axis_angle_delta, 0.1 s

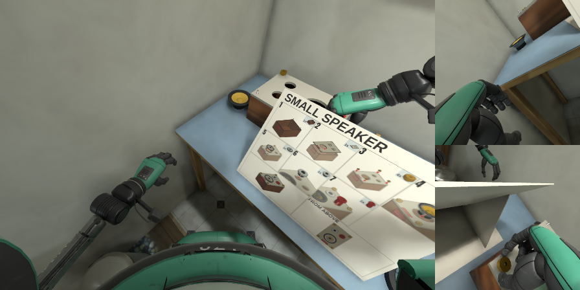R 425 -337 152, 0 -1 -100, 30 95 -1, 16, tips 10 24 125, 21 66 126, 7 45 70, -10 42 62, -22 41 56. L 369 166 -6, 39 -15 -91, -84 35 -41, 46, tips 15 -17 124, 21 -77 125, 4 -77 125, -13 -77 121, -27 -79 109. Base. Head 0 50. Camera 122 -10 527, 56 1 -83, 0 -100 -1

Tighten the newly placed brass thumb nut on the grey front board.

right position: 0.0 0.0 0.0; gripper: 0.6; thumb: -1.1 0.8 0.0; index: 1.0 -0.7 0.0; middle: 0.0 0.0 -0.1; ring: 0.0 0.0 0.0; little: 0.1 0.0 -0.1
left position: 0.0 0.0 0.0; gripper: 4.6; thumb: 0.0 0.0 0.0; index: 0.0 -0.1 0.1; middle: 0.1 0.0 0.0; ring: 0.0 0.0 0.0; little: 0.0 0.0 0.0
base: 0.0 0.0 0.0
